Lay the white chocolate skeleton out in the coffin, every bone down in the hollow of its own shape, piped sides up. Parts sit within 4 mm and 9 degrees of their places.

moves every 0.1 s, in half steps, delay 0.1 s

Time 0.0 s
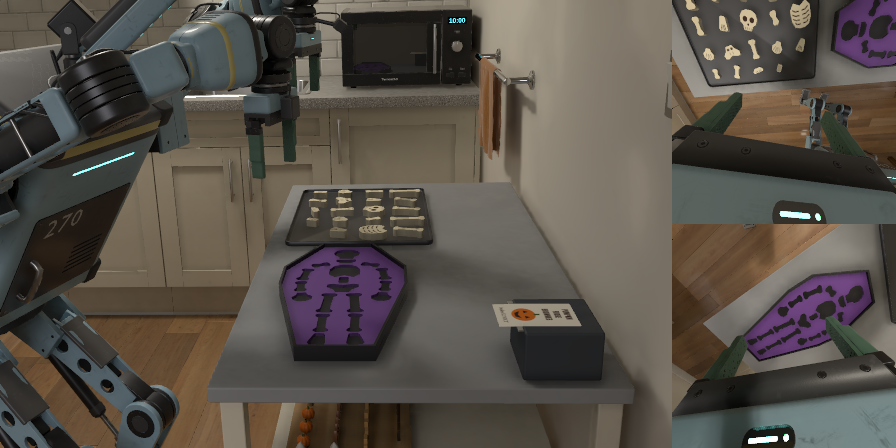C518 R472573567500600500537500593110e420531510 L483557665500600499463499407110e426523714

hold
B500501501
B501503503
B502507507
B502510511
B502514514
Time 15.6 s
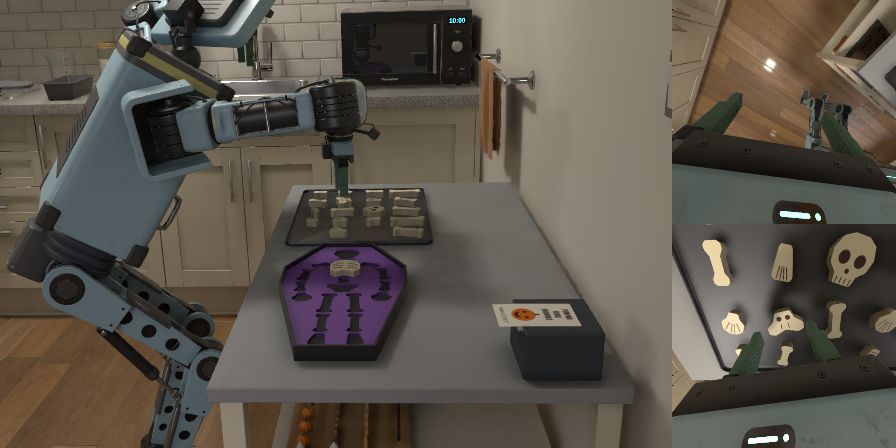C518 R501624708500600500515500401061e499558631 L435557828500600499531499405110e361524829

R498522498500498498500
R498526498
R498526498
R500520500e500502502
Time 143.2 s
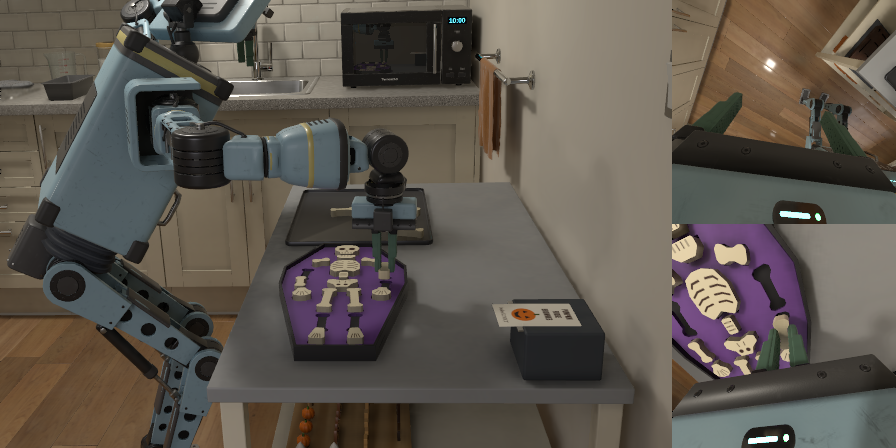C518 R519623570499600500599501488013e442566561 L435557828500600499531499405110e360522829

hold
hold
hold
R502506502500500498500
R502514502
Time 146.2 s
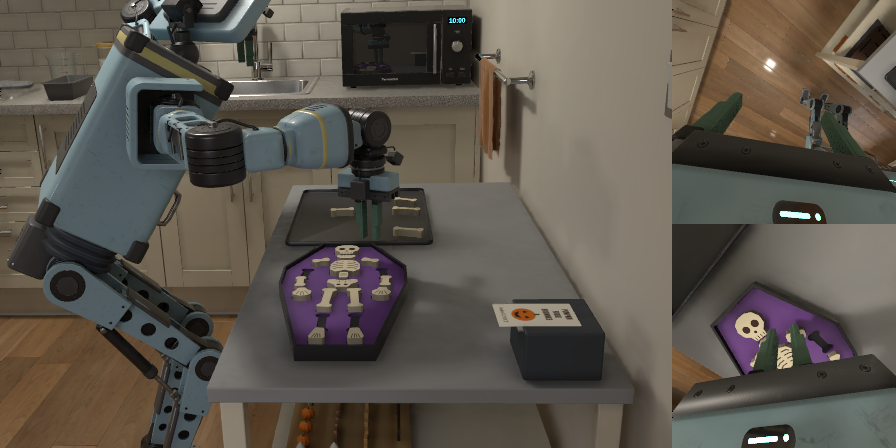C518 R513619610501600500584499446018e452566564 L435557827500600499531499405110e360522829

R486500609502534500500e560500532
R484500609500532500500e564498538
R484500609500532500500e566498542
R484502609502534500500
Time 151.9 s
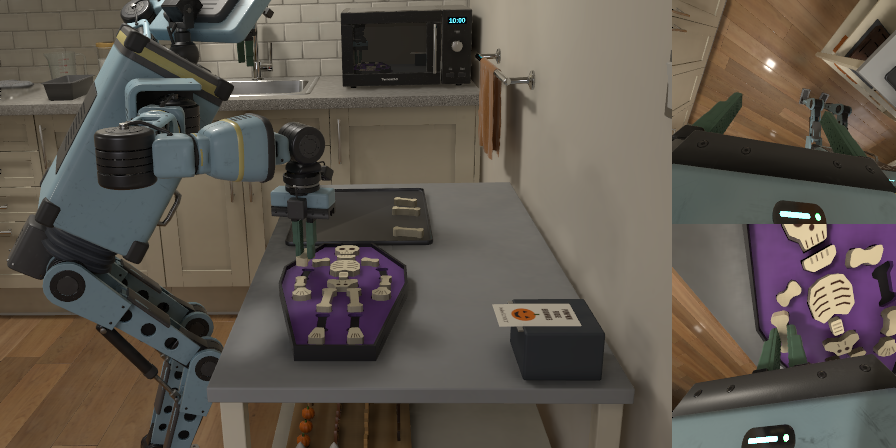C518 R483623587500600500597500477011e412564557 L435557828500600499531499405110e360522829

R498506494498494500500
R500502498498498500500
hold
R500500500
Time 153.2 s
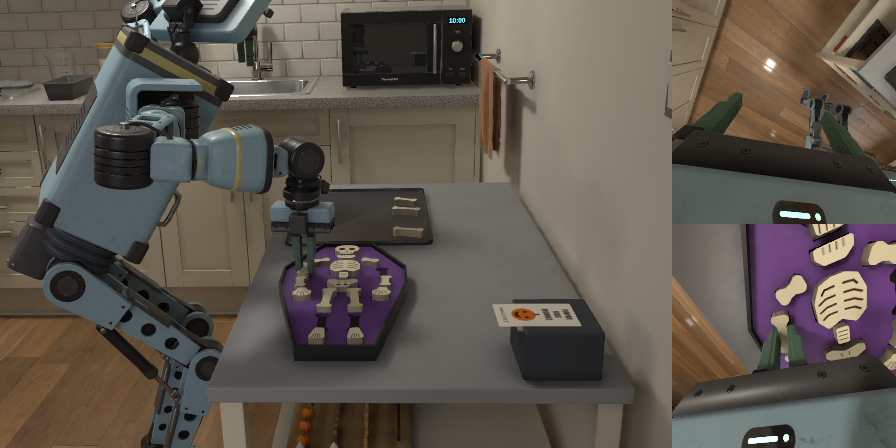C518 R483628586500600501598500481011e412564557 L435557828500600499531499405110e360522829

hold
hold
R500502500500500500505
hold
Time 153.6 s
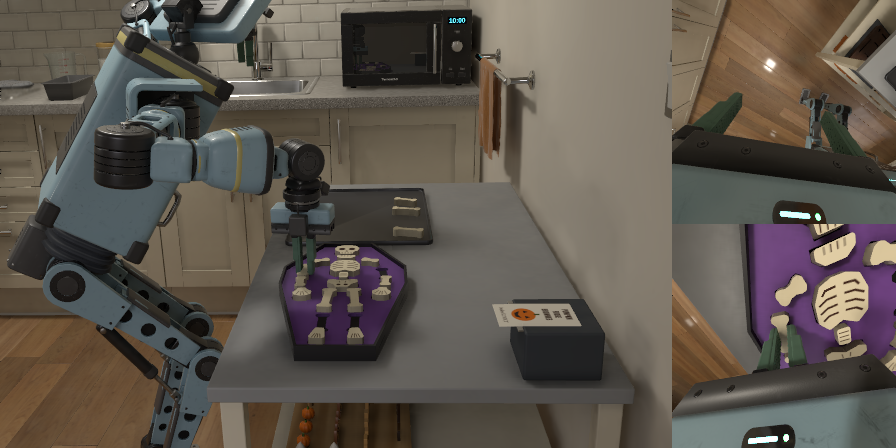C518 R483629586500600501598500481016e412563557 L435557828500600499531499405110e360522829

hold
hold
R500492500
R500478500
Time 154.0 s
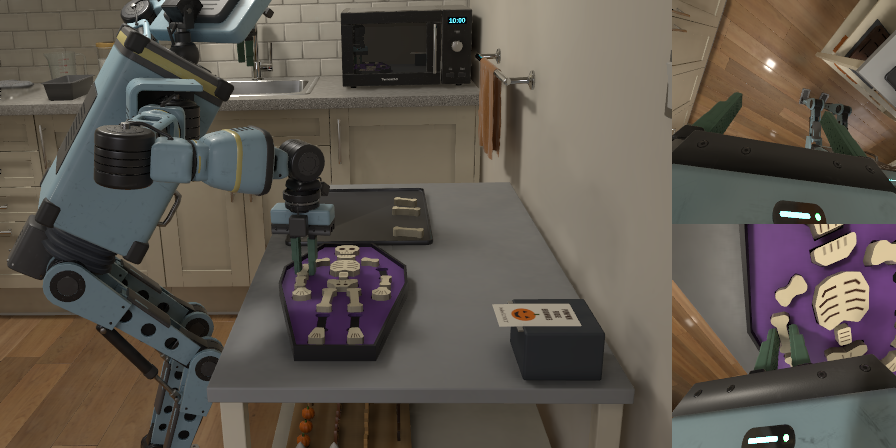C518 R483629586500600501598500481016e412563557 L435557828500600499531499405110e360522829

R503464510500506500500e500506498
R512456527500518500500e522508499
R527460552500528500500e550504499
R540474576500534500500e580502503
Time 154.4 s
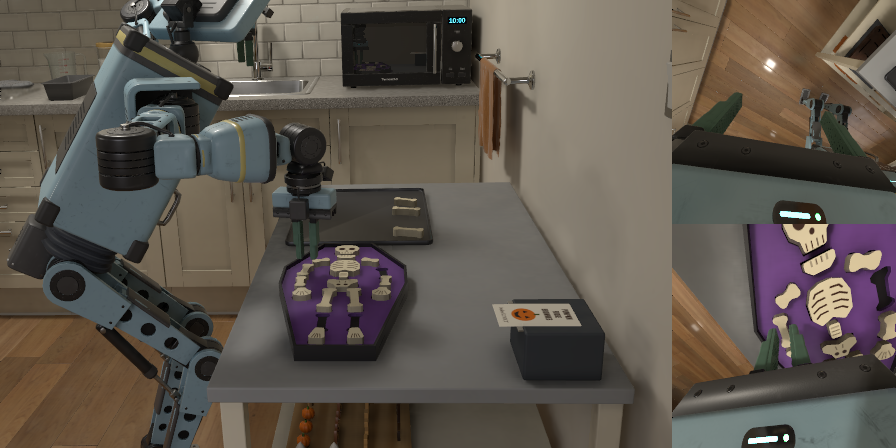C518 R485620592500600500595500469016e416564556 L435557827500600499531499405110e360522829

R549486593500538498500e598502508
R548498597500540500500
R548500599500540500500
R548500599500540500500
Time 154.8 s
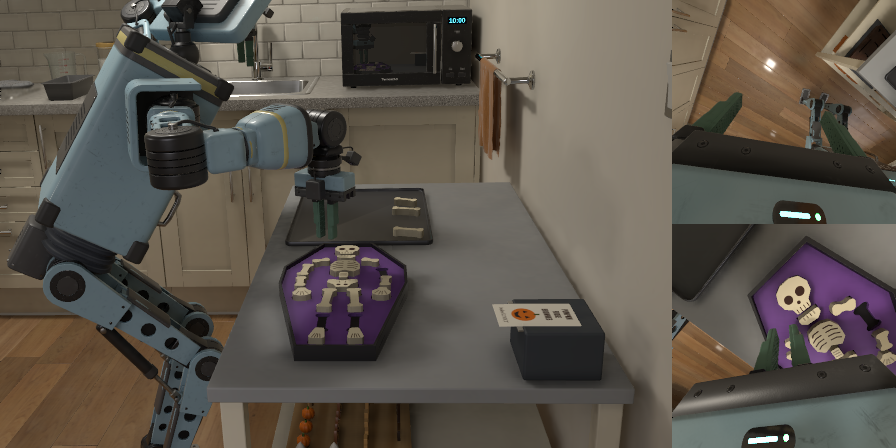C518 R496619613500600500582500443016e439565560 L435557828500600499531499405110e360522829

R548500599500540500500
R550500599500540500500
R550500599500538498500e601502556
R548500599500538498500e594498564
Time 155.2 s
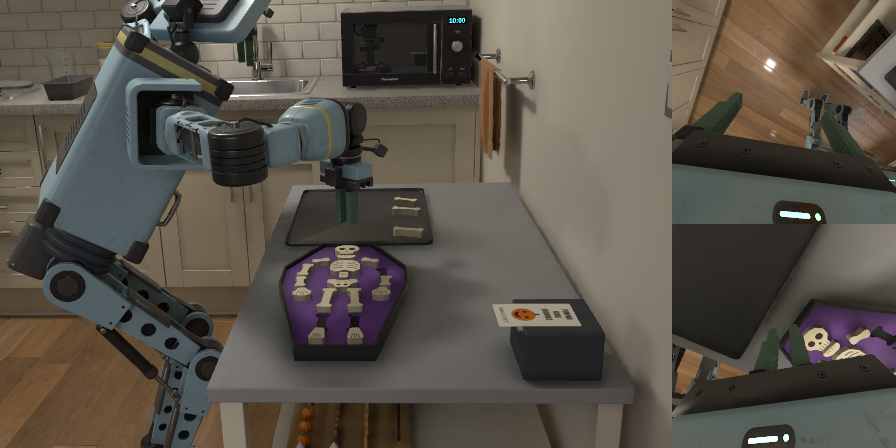C518 R506619634500600499563500422016e462566570 L435557827500600500531500405110e360522829

R548500597500540498500
R548502597500540500500
R550500599502540500500
R550498599502540498500
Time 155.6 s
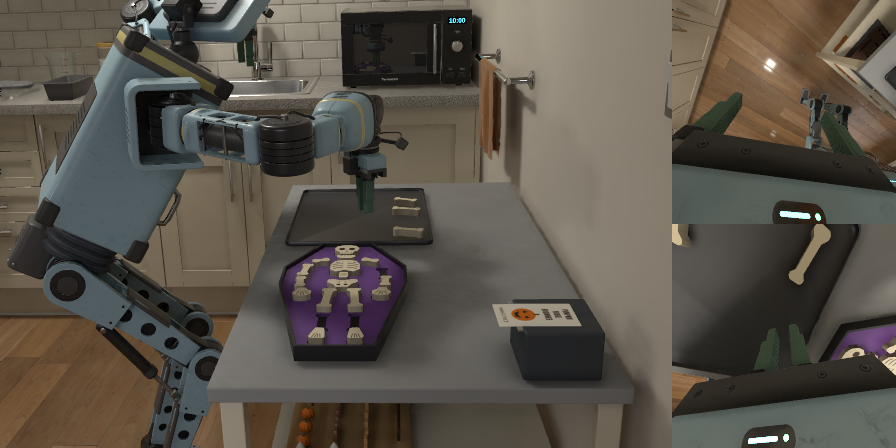C518 R517619655500600499537500407016e481567587 L435557828500600500531499405110e360522829

R548500599500540498500
R548500597500538500500e557496595
R548500597500538500500e548492597
R548498599500538498500
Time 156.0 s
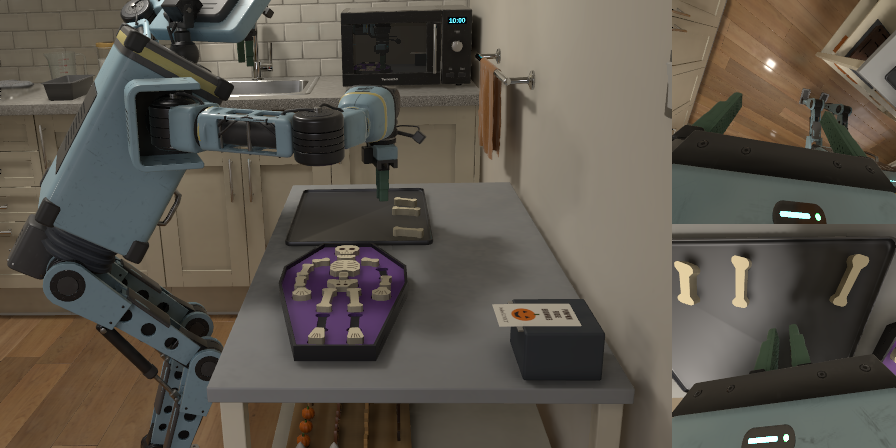C518 R527619677499600499508499400016e493567607 L435557828500600500531499405110e360522829

R548500597500540498500
R549502595500540498500
R543508587500538498500
R536514572500538498500
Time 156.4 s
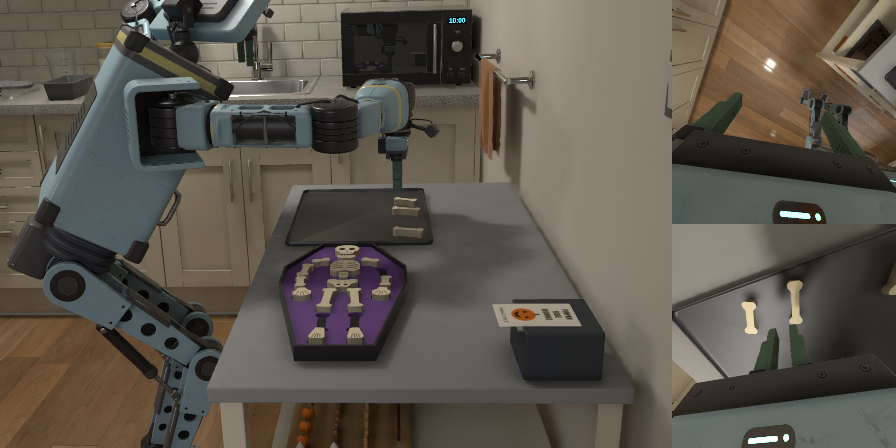C518 R537619697499600499479499402016e499567630 L435557828500600500531500405110e360522829

R525520550500536498500
R516524529502530498500
R509520513502520500500
hold
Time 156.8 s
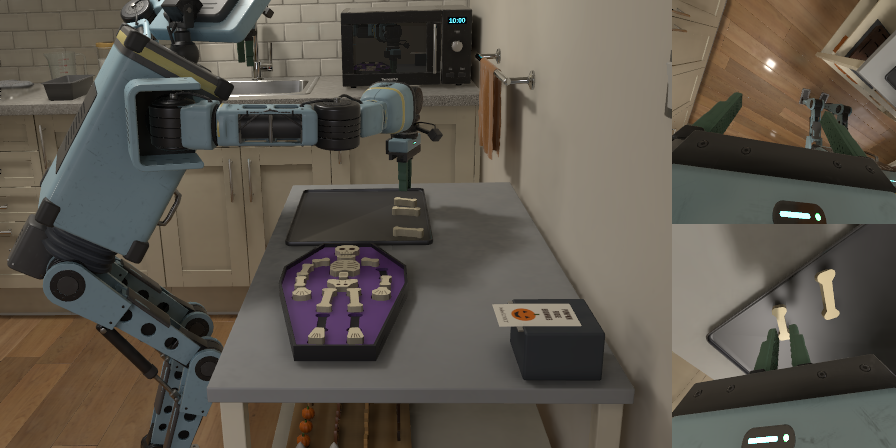C518 R541624705499600500458499409016e500569639 L435557828500600500531499405110e360522829

hold
hold
R500512500500500498505
R500524502
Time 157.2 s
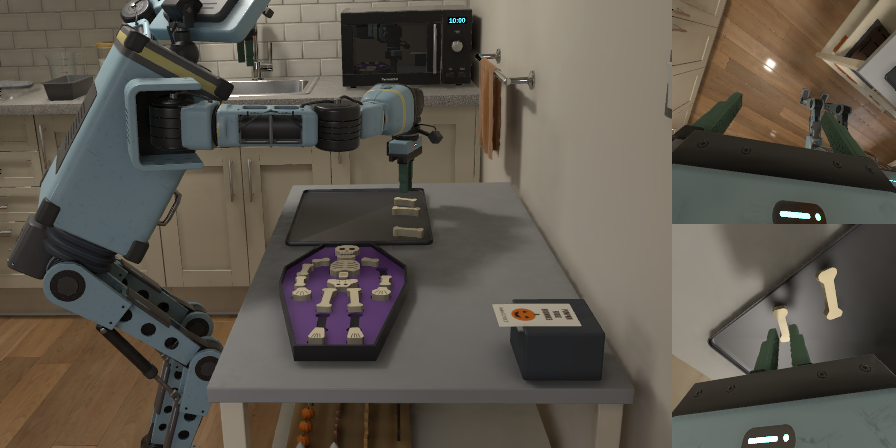C518 R541624705500600500457500410017e500570639 L435557828500600499531499405110e360522829

R500528502500500498500
R500524502
R498520500
R500514500
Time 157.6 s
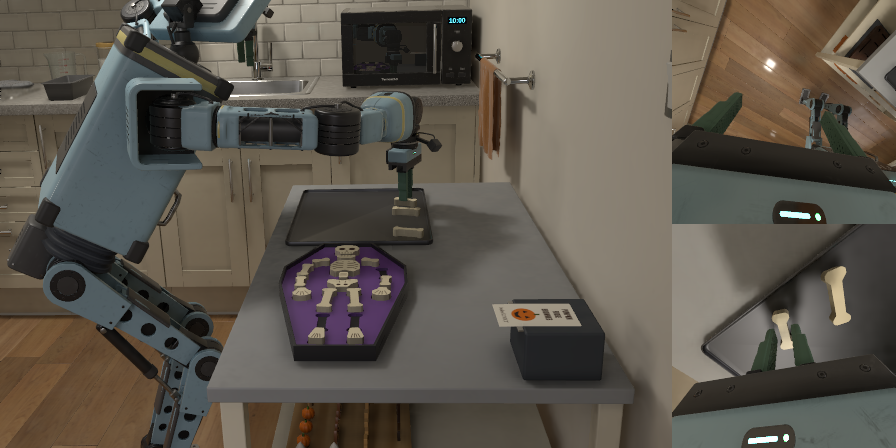C518 R541630705500600500457500410021e500572639 L435557828500600499531499405110e360522829

R500508500
hold
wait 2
R500500500500500500487
hold
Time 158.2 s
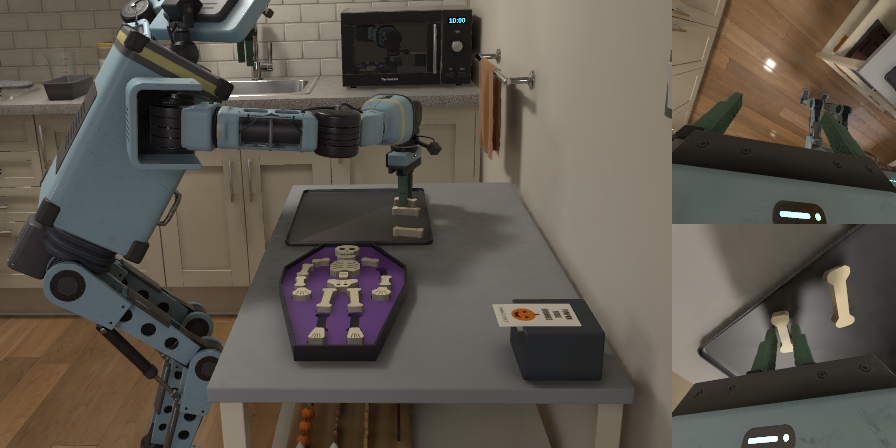C518 R541631705501600500457500410021e500573639 L435557828500600499531499405110e360522829

hold
hold
R500492500
R500478500
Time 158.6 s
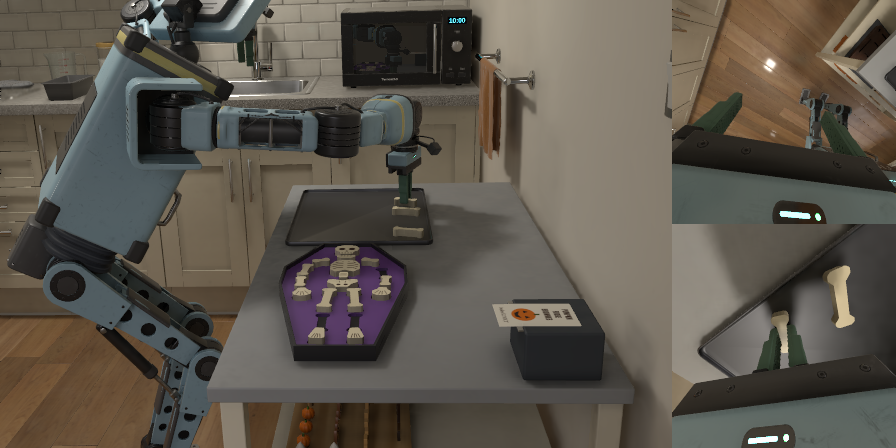C518 R541631705501600500457500410011e500573639 L435557828500600499531499405110e360522829

R499462488500504500500
R496452470500510500500
R491458443500518500500
R485474415500522500500
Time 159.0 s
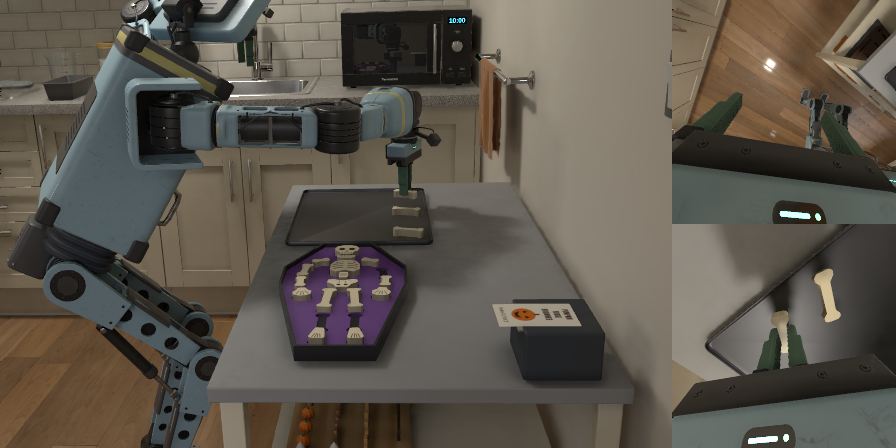C518 R540622701501600500453500412011e499569632 L435557828500600499531499405110e360522829

R482488397500524500500
R480494391500526500500e476492396
R480498391500526502500
R480500389500524502500
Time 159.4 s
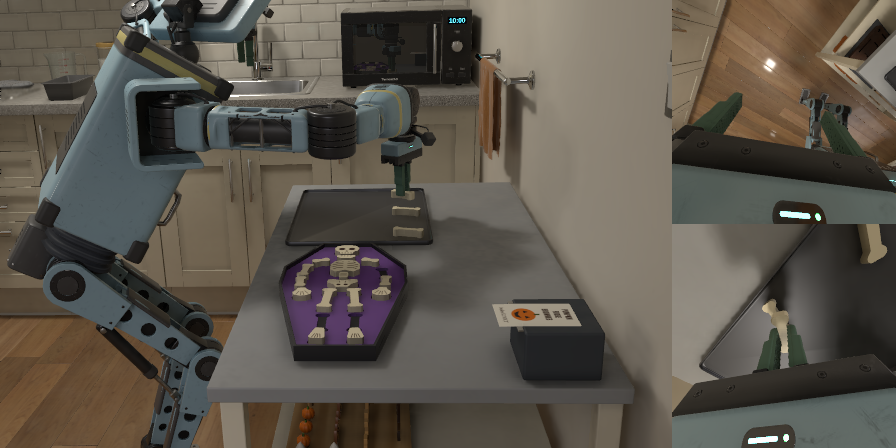C518 R536620679501600500437501422011e494567610 L435557827500600499531499405110e360522829

R478502391500524502500
R478502391500524500500
R480500391500524500500
R480498389500524500500
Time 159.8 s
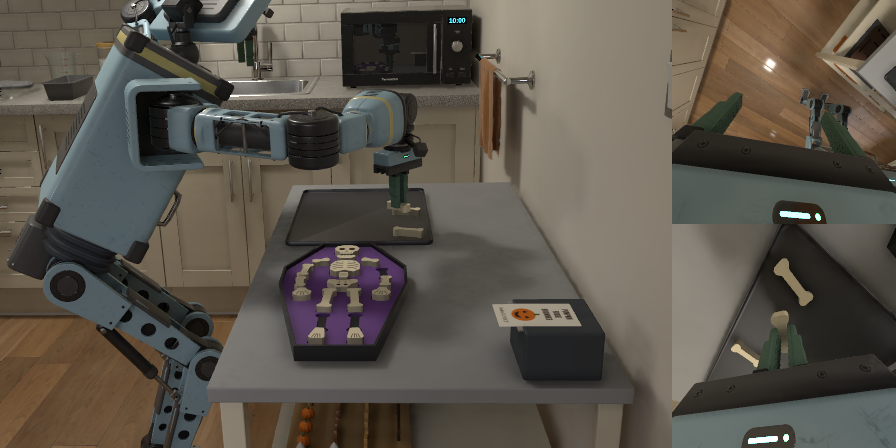C518 R532620658501600500426501433011e487568595 L435557828500600499531499405110e360522829

R480500391498526502500
R480500391498526502500
R480500391500524500500
R480500389500524500500
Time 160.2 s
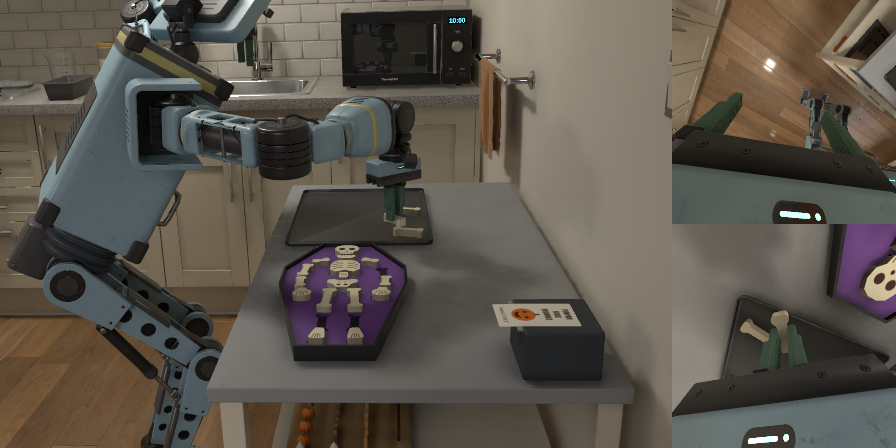C518 R528620632501600499413500450011e470568576 L435557828500600499531499405110e360522829

R480500391500524500500
R480500391500524502500
R480500391498524502500
R480500393498526500500
